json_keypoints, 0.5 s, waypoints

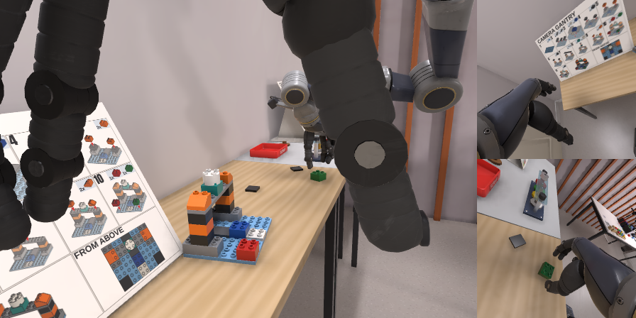R 280 -472 54, 0 0 -100, -62 -78 0, 55, tips 15 12 124, 24 82 125, 6 82 125, -10 40 66, -22 39 59. L 349 310 259, 0 0 -100, -100 0 0, 96, tips 15 12 123, 21 -106 124, 4 -106 125, -13 -107 122, -28 -104 102. Base. Camera 313 394 296, 21 -94 -26, -98 -21 -5
{"right": {"points": [279.6, -472.1, 174.3, 303.1, -443.1, 54.2, 256.3, -501.7, 54.3], "thumb": [14.7, 11.6, 124.3], "index": [24.2, 81.7, 125.1], "middle": [6.3, 81.6, 124.9], "ring": [-9.7, 40.1, 66.0], "little": [-21.7, 39.4, 59.1]}, "left": {"points": [349.1, 309.9, 379.4, 290.9, 309.8, 259.5, 406.9, 309.8, 259.3], "thumb": [15.0, 12.0, 123.1], "index": [21.1, -105.7, 124.2], "middle": [4.0, -106.2, 125.3], "ring": [-12.6, -106.9, 121.5], "little": [-28.2, -104.4, 102.2]}, "base": [0.0, 0.0, 0.000]}

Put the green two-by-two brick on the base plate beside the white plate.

{"right": {"points": [278.8, -472.2, 146.3, 298.5, -447.9, 26.3, 259.3, -497.0, 26.3], "thumb": [14.7, 18.2, 124.3], "index": [23.7, 74.4, 125.1], "middle": [6.2, 75.2, 124.9], "ring": [-9.7, 40.2, 65.6], "little": [-21.5, 39.4, 59.2]}, "left": {"points": [349.1, 309.7, 379.4, 290.9, 309.7, 259.6, 406.9, 309.7, 259.3]}, "base": [0.1, -0.1, 0.000]}
